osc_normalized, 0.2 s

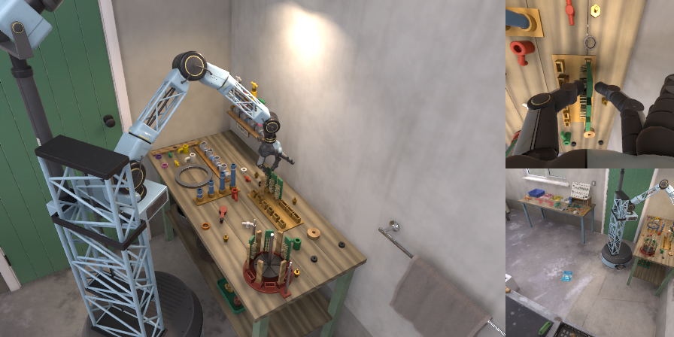R 661 -401 162, 5 -3 -100, 81 -59 6, 18, tips 0 -22 176, 30 125 156, 0 19 178, -30 125 157. Base. Camera -801 -874 1291, 75 29 -59, 39 -92 5

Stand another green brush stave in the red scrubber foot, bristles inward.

[-0.002, 0.000, -0.010, 0.000, 0.000, 0.000, 0.87, 0.000, 0.000, 0.000, 0.000, 0.000, 0.000, 0.000, -0.010, 0.000, 0.000, 0.000, 0.000, 0.000, 0.000, 0.000]
